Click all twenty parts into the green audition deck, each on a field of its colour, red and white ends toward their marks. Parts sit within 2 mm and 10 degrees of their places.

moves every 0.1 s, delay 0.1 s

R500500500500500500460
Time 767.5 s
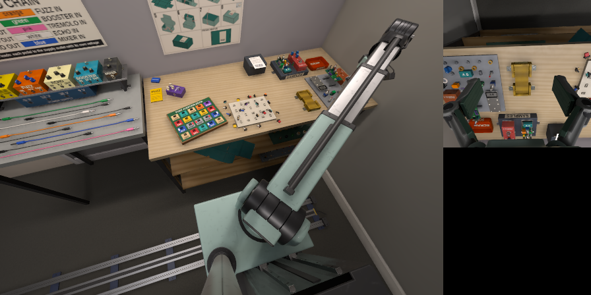C561 R653635408500600500404500473096e637584390

R497500501500499500460
R492500503499497499460
R481501507498494499460
R469501511497491498474
R456502516497489498500
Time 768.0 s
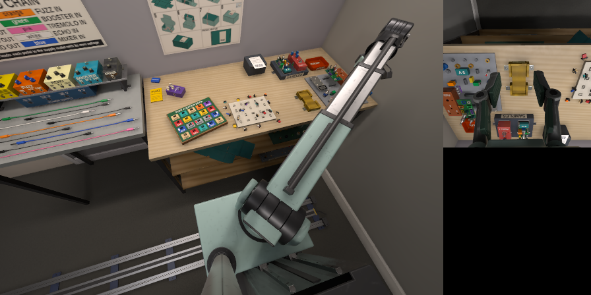C561 R648635410501600498405501468040e632584392

R445502519496488497500
R438503522496488497500
R435504523496488497500
R434504524497488498500
R434505523497488498500
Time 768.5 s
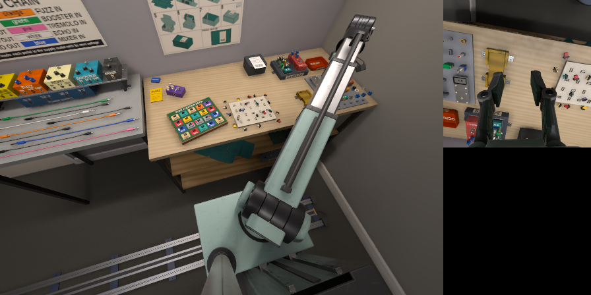C561 R623636419506600493413502452040e607586402

R433506523497489498500
R433506523496489498500
R433507524496488498500
R434507524496488498500
R434507524497488498500
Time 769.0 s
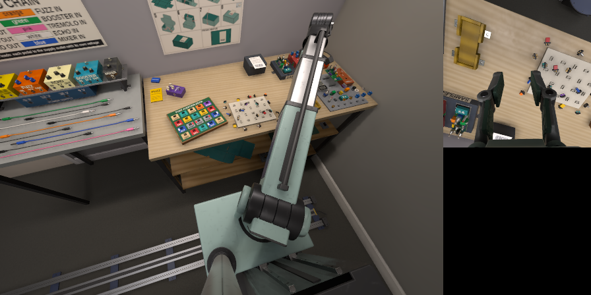C561 R594639429512599489422502437040e580588412

R434507523497488498500
R434507523497488498500
R436507522496488497500
R442507520496488497500
R450506517496489498500
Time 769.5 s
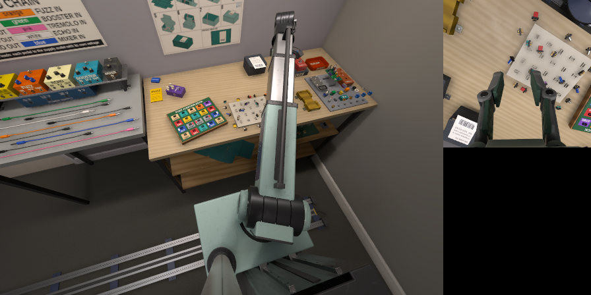C561 R567642439518597486435502424040e553591422

R462505513497490498500
R474504509498492499500
R485503505
hold
R498500501500499500500
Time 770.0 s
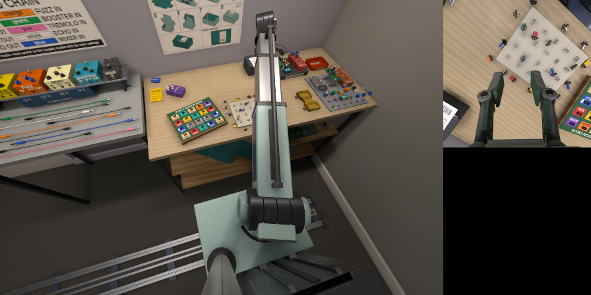C561 R556644443521597486443500418040e542593426

hold
hold
hold
R500501500500497498488
R500502500500494495500
R499504499500489491500
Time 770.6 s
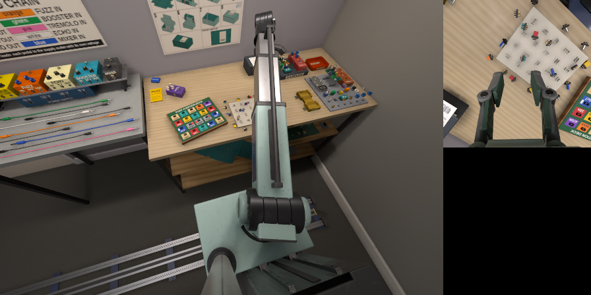C561 R556644443524596486446501416036e541594426

R498506498500485488500
R497509498500483486500
R498511497501482486500
R498513497501482486500
R498515497501481486500
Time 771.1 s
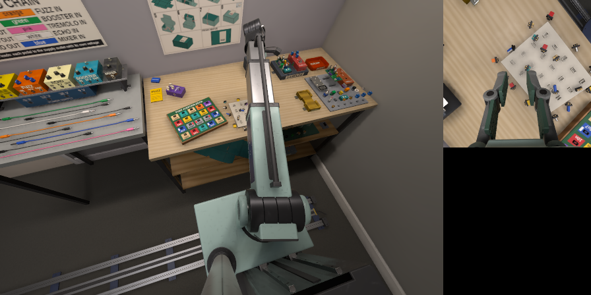C561 R555648442544590495468510406028e530600420

R498517497500481485500
R498520497500481485500
R498523497501482485500
R498525497501482486500
R499526497501482486500
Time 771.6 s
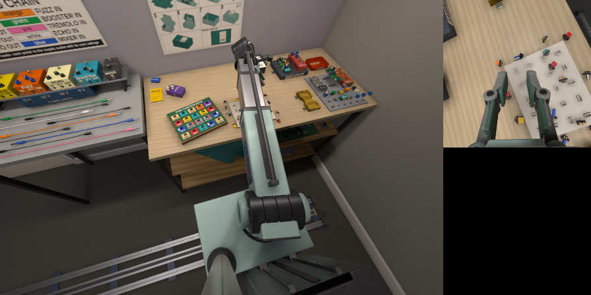C561 R554656441562578510498514401028e521613410

R499528497500482486500
R499528496501482486500
R499529496501482486500
R499529496501481486500
R500529496500481486500
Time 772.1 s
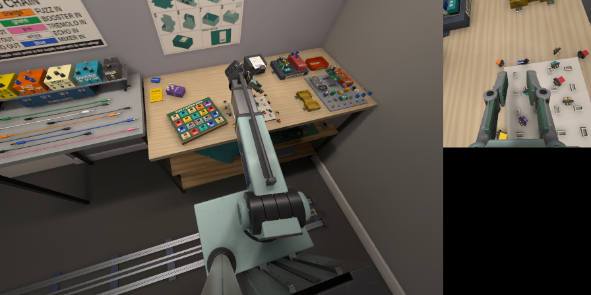C561 R554668439571564528527512404028e516630398

R500528497500482486500
R500527497500483486500
R499526497501483487500
R499525497501483487500
R499521497501485489500
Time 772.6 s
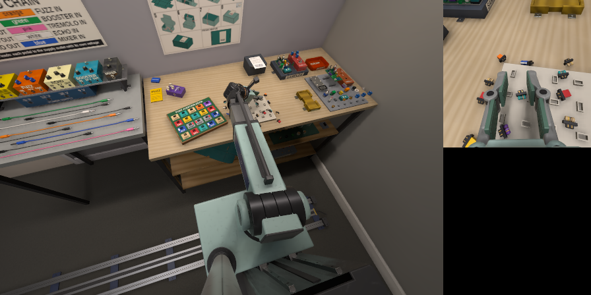C561 R554680438573549547552505415028e516647387

R499516498500488491500
hold
R500504499500496497500
hold
hold
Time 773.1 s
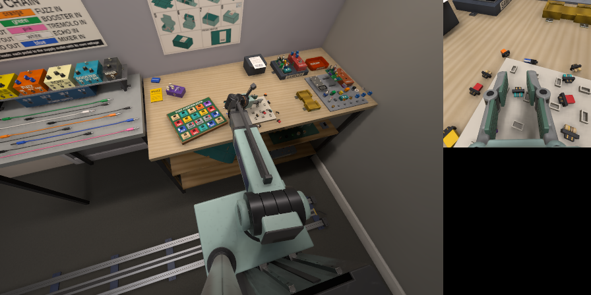C561 R553684438571542556562500421028e516653382

hold
R501508500500501500500
R501515500500502500500
R501518500
R500516500
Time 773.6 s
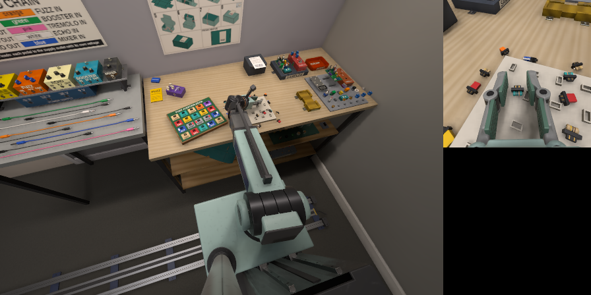C561 R554688438572542555561500420028e516657382

R500510500
hold
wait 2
R500500500500500500472
hold
hold
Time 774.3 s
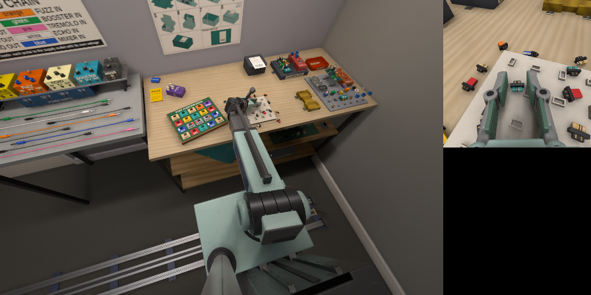C561 R554690438572542555560500420028e516659383

hold
hold
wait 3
R500495500
R499489500500500501500
R497480499500502504500
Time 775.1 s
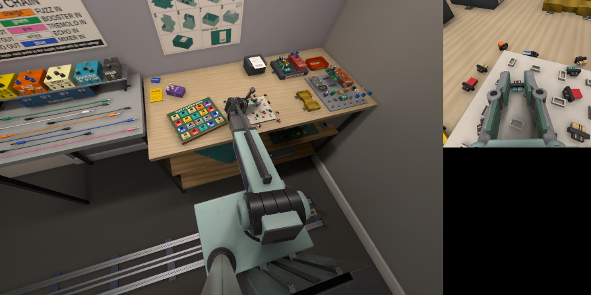C561 R554690438572542555560500420021e516657383

R493474499501505507500
R485475497502509512500
R476480496503512515500
R466488494504514518500
R458494492504515519500
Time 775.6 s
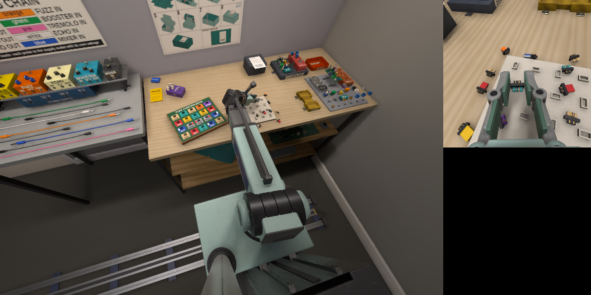C561 R548680437571551548551510414021e511645385

R454498491504515519500
R452499490504515519500
R452499490503515519500
R451499490503515520500
R451498490503515520500
